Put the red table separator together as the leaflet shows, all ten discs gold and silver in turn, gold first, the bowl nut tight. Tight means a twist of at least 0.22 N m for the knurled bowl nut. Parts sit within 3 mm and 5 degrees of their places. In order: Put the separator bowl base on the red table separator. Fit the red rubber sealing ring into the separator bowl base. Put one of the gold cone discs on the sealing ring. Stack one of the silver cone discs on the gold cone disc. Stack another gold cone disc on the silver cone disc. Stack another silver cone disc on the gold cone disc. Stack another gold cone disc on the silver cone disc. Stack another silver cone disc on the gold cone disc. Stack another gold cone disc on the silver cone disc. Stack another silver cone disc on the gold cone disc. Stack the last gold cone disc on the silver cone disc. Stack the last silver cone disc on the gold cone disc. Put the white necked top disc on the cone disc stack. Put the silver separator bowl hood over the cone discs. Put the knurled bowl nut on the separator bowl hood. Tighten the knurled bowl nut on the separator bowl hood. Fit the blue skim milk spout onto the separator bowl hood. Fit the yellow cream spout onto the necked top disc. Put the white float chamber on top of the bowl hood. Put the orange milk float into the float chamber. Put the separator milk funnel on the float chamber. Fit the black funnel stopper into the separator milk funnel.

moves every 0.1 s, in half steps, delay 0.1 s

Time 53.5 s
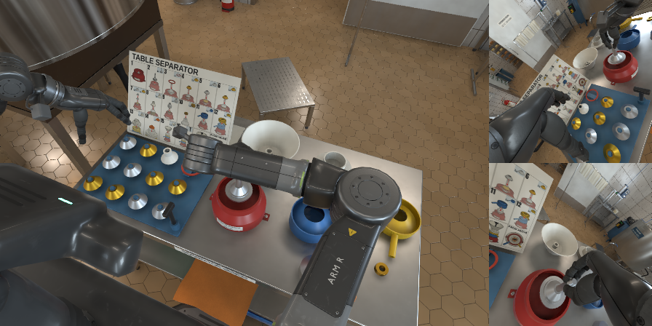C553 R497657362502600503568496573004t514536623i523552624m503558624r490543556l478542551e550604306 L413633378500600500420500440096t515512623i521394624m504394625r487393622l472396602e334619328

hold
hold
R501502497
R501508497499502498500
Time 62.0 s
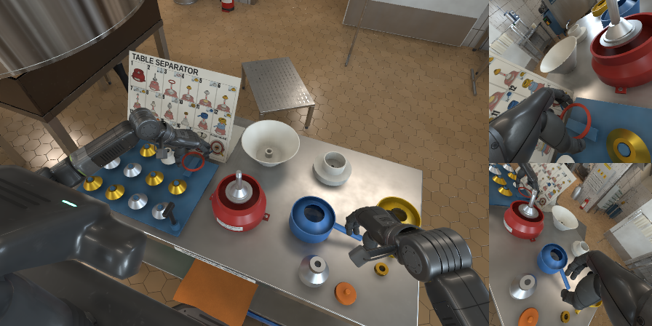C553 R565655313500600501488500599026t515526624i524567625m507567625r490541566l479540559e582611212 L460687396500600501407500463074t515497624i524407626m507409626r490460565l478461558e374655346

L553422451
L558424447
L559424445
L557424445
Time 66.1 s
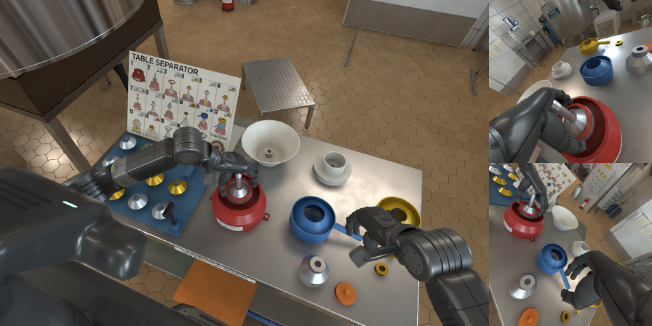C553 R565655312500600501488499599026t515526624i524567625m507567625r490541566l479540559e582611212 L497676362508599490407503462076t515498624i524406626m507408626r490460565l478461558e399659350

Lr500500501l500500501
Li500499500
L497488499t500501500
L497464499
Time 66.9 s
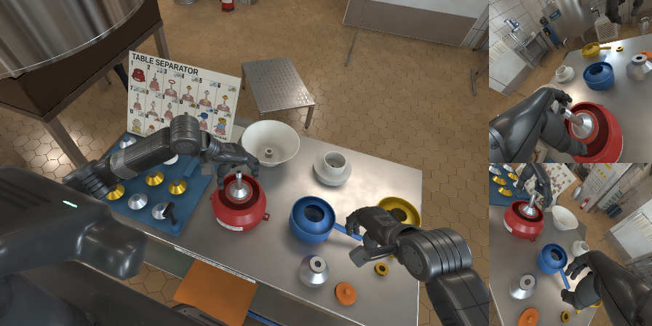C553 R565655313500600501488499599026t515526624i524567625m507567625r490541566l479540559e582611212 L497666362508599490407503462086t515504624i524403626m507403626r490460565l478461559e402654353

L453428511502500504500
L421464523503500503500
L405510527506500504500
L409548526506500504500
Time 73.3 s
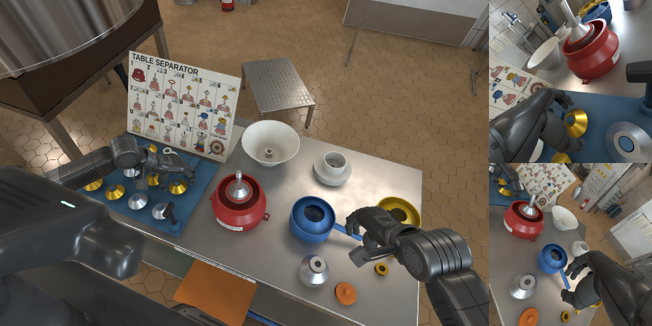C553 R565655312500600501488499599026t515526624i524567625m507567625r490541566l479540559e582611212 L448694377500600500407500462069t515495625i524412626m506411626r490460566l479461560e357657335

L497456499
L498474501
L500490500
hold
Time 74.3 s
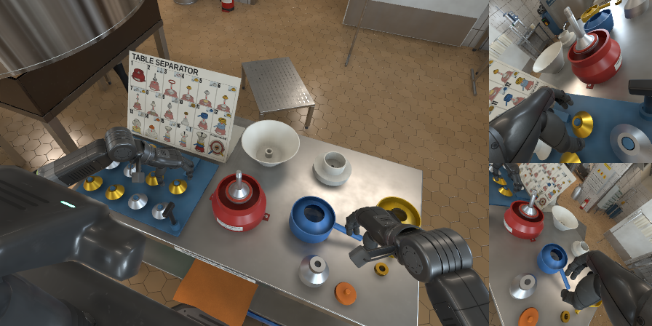C553 R565655312500600501488499599026t515526624i524567625m507567625r490541566l479540559e582611212 L448689377500600500407500462069t515495625i524412626m506411626r490460566l479461560e357654336

L501534502
L501532502500500500500
L498524501
L498514501
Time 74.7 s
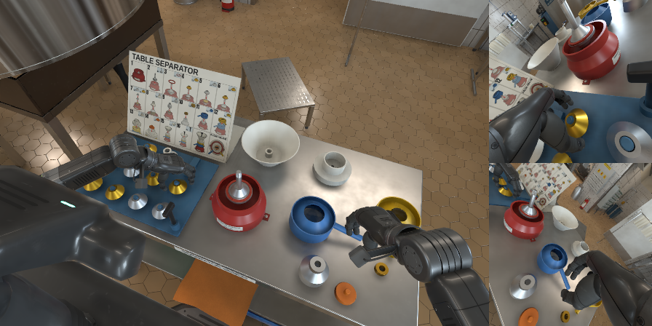C553 R565655312500600501488499599026t515526624i524567625m507567625r490541566l479540559e582611212 L448696377500600500407500463069t515495625i524412626m506411626r490460566l479461560e357657335

hold
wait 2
Lt500495500i500504500m500505500
L500498500
L502498499i500504500m500505500
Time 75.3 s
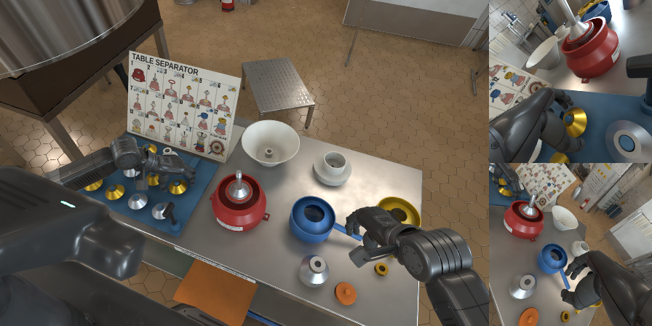C553 R565655312500600501488499599026t515526624i524567625m507567625r490541566l479540559e582611212 L448697378500600500407500463067t515494625i524412626m506412626r490460566l479461560e357657334

Lt500496500i500504500m500504500
Lt500499500i500501500m500501500
Lt500498500i500501500m500502500r500500498l500500499
Lt500501500m500501500r500500499l500499500
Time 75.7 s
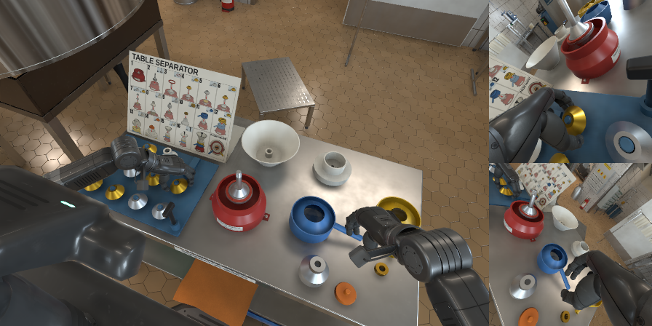C553 R565655312500600501488499599026t515526624i524567625m507567625r490541566l479540559e582611212 L448697377500600500407500463057t515490625i524417626m506418626r490460566l479461560e357657334

Lt500498500i500502500m500502500r500500499l500500499
Lm500500499r500500501l500500501
Lt500497500m500501500r500499500l500500499
Lt500499500m500499500r500500501l500500501
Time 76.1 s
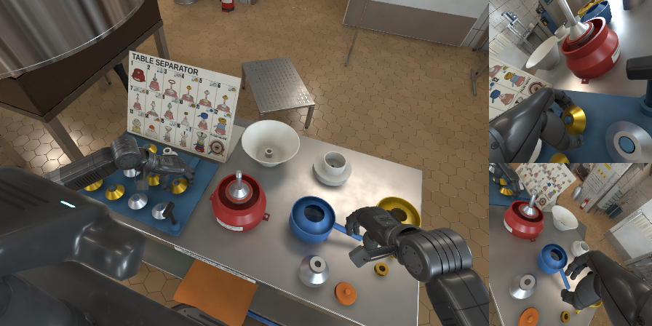C553 R565655312500600501488499599026t515526624i524567625m507567625r490541566l479540559e582611212 L448697377500600500407500463055t515489625i524419626m506419625r490460565l479461559e357657334

hold
hold
Lt500506500i500494500m500494500
Lt500507500i500492500m500493500
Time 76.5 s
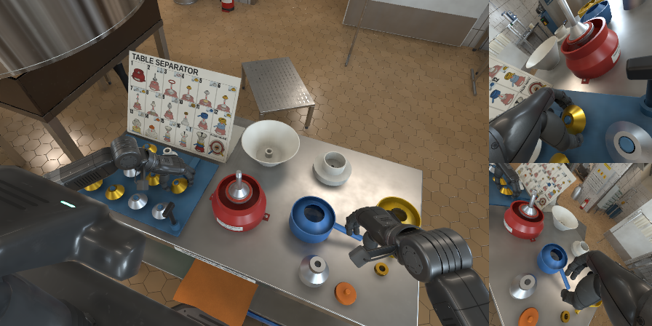C553 R565655312500600501488499599026t515526624i524567625m507567625r490541566l479540559e582611212 L448697377500600500407500463054t515488625i524419626m506419625r490460566l478461560e357657334

Lt500506500
hold
Lm500499500
hold
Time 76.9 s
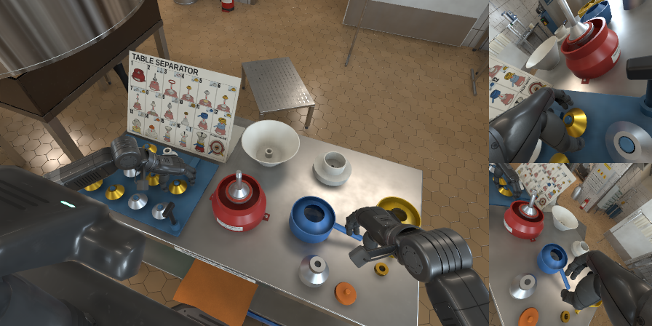C553 R565655312500600501488499599026t515526624i524567625m507567625r490541566l479540559e582611212 L448697377500600500407500463068t515495625i524411626m506412625r490460566l478461560e357657334

hold
L497478499
L497456499
L498450501
L498458501
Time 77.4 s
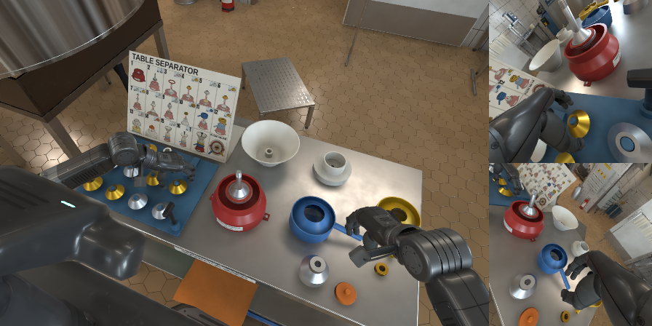C553 R565655312500600501488499599026t515526624i524567625m507567625r490541566l479540559e582611212 L448691377500600500407500463069t515495625i524411626m506411625r490460566l478461560e357656335

L499474503
hold
L500498500
hold
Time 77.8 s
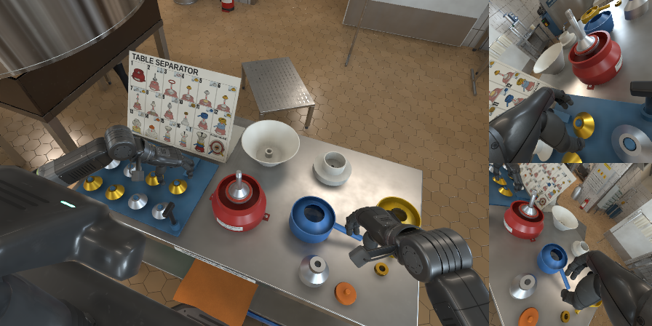C553 R565655312500600501488499599026t515526624i524567625m507567625r490541566l479540559e582611212 L448687378500600500407500463069t515495625i524411626m506411625r490460566l478461560e357654337

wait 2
L498512501
L498526501
L499534498
L499534498
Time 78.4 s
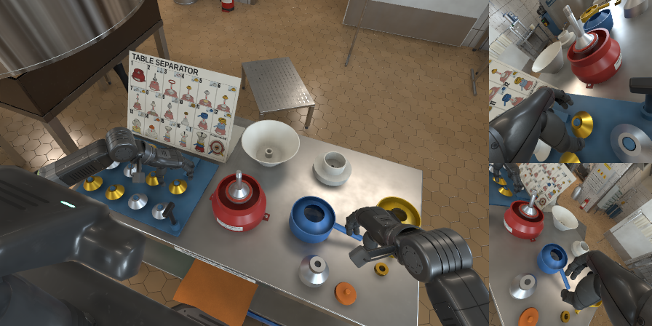C553 R565655312500600501488499599026t515526624i524567625m507567625r490541566l479540559e582611212 L448690378500600500407500463069t515495625i524411626m506411625r490460566l478461560e357655336

L500532500
L498524501
L498514501
hold
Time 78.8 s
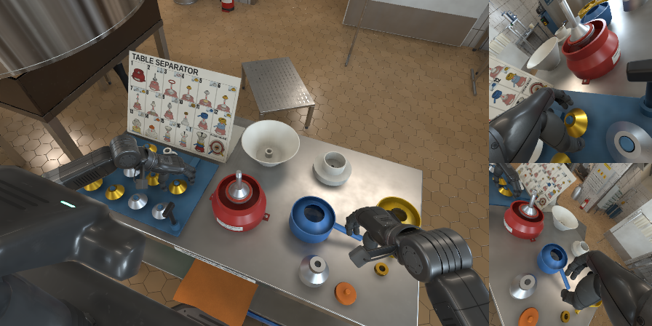C553 R565655312500600501488499599026t515526624i524567625m507567625r490541566l479540559e582611212 L448696377500600500407500463069t515495625i524411626m506411625r490460566l478461560e357657334

hold
hold
Lt500496500i500504500m500505500
L500498500
Lt500496500i500504500m500505500
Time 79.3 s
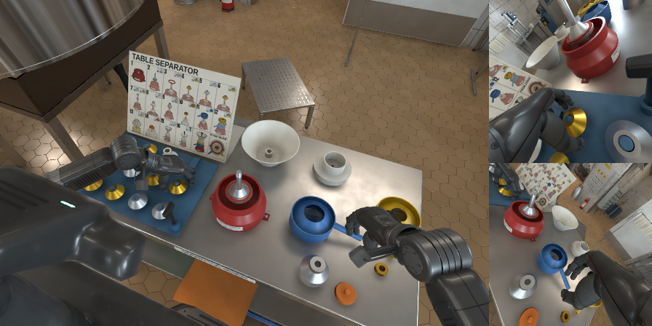C553 R565655312500600501488499599026t515526624i524567625m507567625r490541566l479540559e582611212 L448697377500600500407500463064t515493625i524413626m506414625r490460566l478461560e357657334

Lt500496500i500504500m500503500
L500498500i500504500
Lt500499500i499500500
Lt500498500i500501500m500502500r500500498l501500498
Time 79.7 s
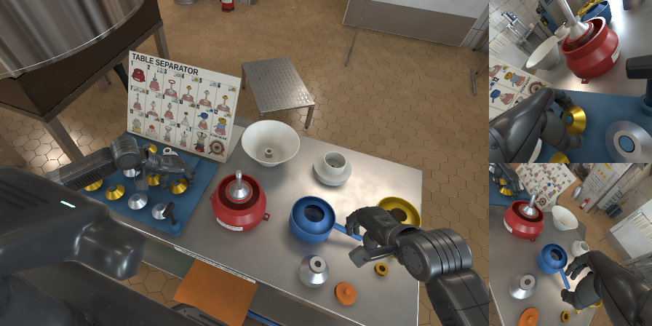C553 R565655312500600501488499599026t515526624i524567625m507567625r490541566l479540559e582611212 L448697377500600500407500463056t515489625i524418626m506418625r490460566l478461560e357657334

Lt500499500m500501500r500500499l501500500
Lt500498500i500502500m500501500r500500499l500500499
Lt500499500i500501500m500499500r500500501l500500501
hold
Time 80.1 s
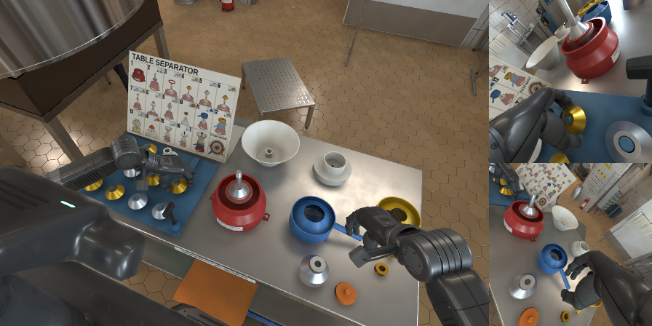C553 R565655312500600501488499599026t515526624i524567625m507567625r490541566l479540559e582611212 L448697377500600500407500463054t515488625i524419626m506419625r490460565l479461559e357657334

hold
Lt500506500i500494500m500494500
Lt500507500i500492500m500493500
hold
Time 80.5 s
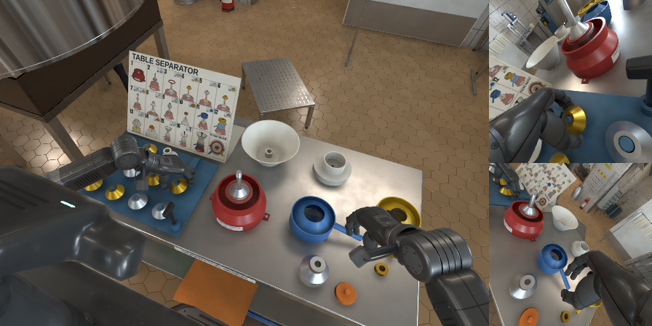C553 R565655312500600501488499599026t515526624i524567625m507567625r490541566l479540559e582611212 L448697377500600500407500463061t515491625i524416626m506415625r490460566l479461560e357657334

hold
hold
hold
L500478500
L498458501
